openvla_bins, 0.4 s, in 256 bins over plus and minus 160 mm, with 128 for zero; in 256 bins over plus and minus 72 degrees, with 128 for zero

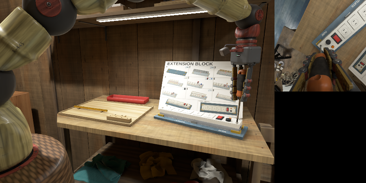R 387 17 692, 2 98 21, -18 -20 96, 26. Base. Camera 1130, -2 -98 -21

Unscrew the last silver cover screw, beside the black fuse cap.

127 127 131 126 41 109 0 128 128 128
